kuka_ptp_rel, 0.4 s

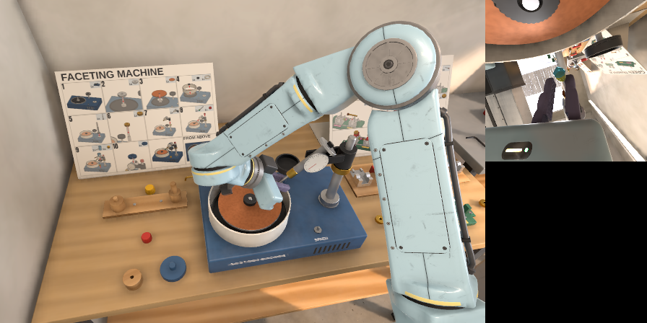R joints 92 40 48 118 -104 114 133, 151 -401 172, -79 -17 -59, 12 -99 12, 17. Torso joints 477. Base. Camera 344 29 690, -16 -69 -71, -98 19 4

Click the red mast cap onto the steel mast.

PTP_REL {A1 -0.24, A2 -0.14, A3 -0.17, A4 -0.41, A5 0.10, A6 0.12, A7 -0.46}
GRIP(20.0)
